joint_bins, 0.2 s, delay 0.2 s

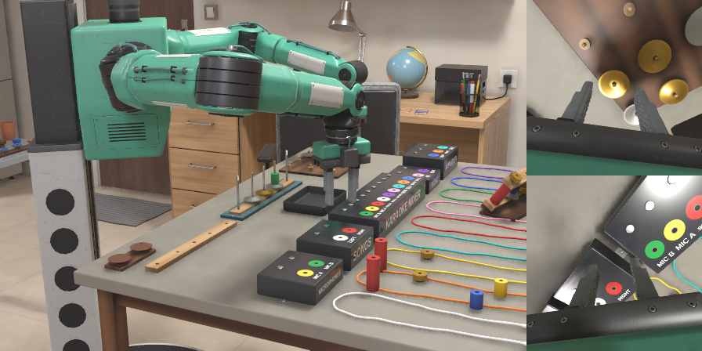R joints 103 66 -114 118 -89 77 -54, 481 -330 100, 0 1 -100, 97 25 0, 42. L joints 91 42 -103 86 91 -78 54, 647 281 60, 0 0 -100, -19 98 0, 56. Torso joints 583. Base. Camera 156 -1776 569, 11 96 -27, 99 -12 -2

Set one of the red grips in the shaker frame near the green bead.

126 137 129 112 127 131 99 96 128 128 128 128 128 128 128 129 128 128 128 128
